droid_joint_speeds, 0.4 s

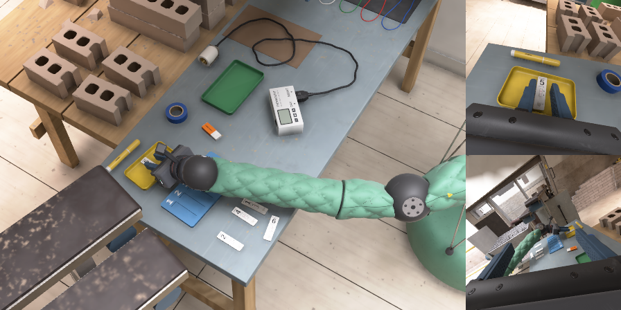R joints -7 82 20 133 62 -21 -133, 671 -387 317, 86 51 -7, 47 -83 -30, 110. L joints 69 -5 -41 38 -110 50 -40, 1128 -202 39, 44 -72 -54, -85 -52 0, 26. Torso joints 548. Camera 1200 737 1424, -17 -53 -83, -94 34 -3

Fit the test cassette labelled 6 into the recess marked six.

[-0.01, -0.01, 0.00, 0.00, 0.00, 0.00, -0.01, 0.00, -0.10, 0.22, 0.14, 0.38, 0.25, 0.57, -0.36, 0.74, 0.003]
